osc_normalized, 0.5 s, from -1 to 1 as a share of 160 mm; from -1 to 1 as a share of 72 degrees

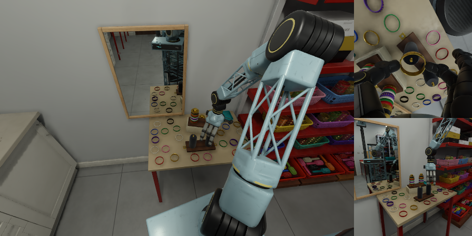R 556 -270 168, -2 2 -100, -58 82 3, 53, tips 0 -40 164, 30 94 176, 0 36 167, -30 94 176. Base. Camera 17 175 956, 66 -24 -71, -34 -94 0

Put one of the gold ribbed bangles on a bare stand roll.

[0.015, 0.009, -0.021, 0.000, 0.000, 0.000, 0.50, 0.000, 0.000, 0.000, 0.000, 0.000, 0.000, 0.000, 0.000, 0.000, 0.000, 0.000, 0.000, 0.000, 0.000, 0.000]
